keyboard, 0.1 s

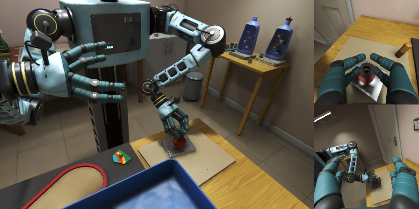R -99 160 365, 87 7 48, 42 37 -83, 112, tips 19 -66 131, 19 66 131, -19 66 131, -19 -66 131. L 125 478 534, 63 58 -51, -64 0 -77, 8, tips 19 15 129, 19 -10 127, -19 -22 131, -19 22 131. Base. Camera 1381, 3 55 83, 100 -5 0

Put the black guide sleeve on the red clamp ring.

L> f2
